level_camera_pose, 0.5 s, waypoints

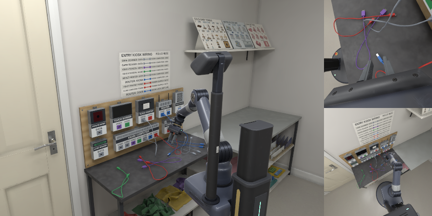R 62 713 1621, -37 88 -31, -65 0 76, 31. Base. Camera 820, 0 27 96, 100 0 0
R516678655463588469435500576031 B500500500

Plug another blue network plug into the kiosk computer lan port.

R514692655469582452415499553031
